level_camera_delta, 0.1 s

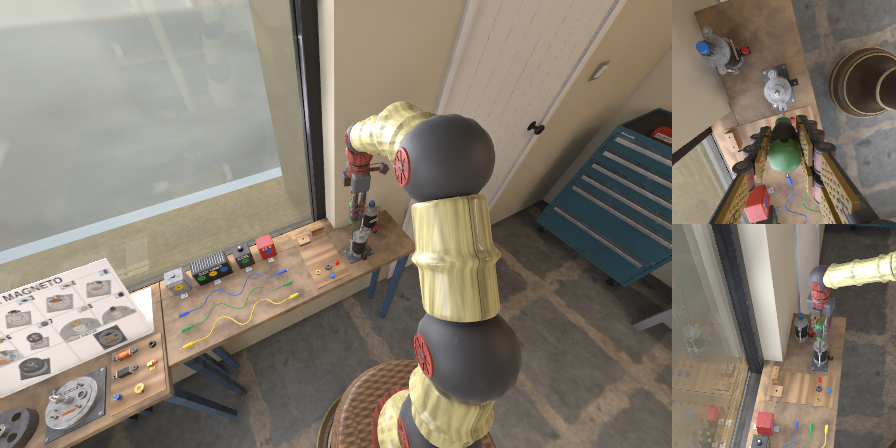R 67 664 626, 0 100 -1, 23 -1 -97, 31. Camera 952, 0 76 65, 100 0 0

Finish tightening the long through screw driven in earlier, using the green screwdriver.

R498504499500557500487
